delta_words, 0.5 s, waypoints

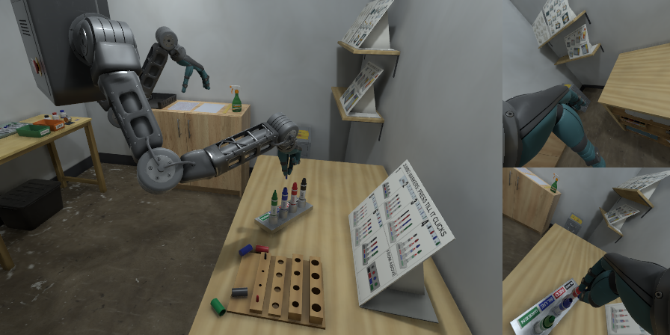R 131 452 886, 4 100 4, 43 -5 90, 0, tips 16 41 124, 24 55 126, 6 51 125, -10 41 63. L -230 248 1250, 0 100 0, -76 0 -65, 96, tips 15 12 123, 21 -106 124, 4 -106 125, -13 -107 122. Camera 669, 1 44 90, 100 -2 0

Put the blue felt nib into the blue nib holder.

R right 1 down 20 away 7 tipaway 1 ccw 1t500502499i499498499m500499499r500500500 L near 1 tipaway 0
